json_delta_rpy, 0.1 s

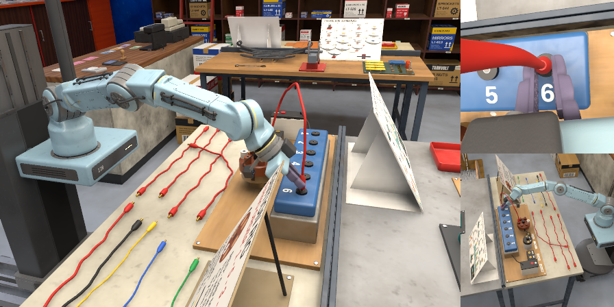R 866 -223 141, 69 5 -72, 9 -100 2, 14. Base. Camera 943 -998 575, -27 86 -43, 96 29 -3

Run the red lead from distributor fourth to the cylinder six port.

{"arm": {"position": {"x": -0.1, "y": -0.1, "z": -4.4}, "grip": 0.00}}
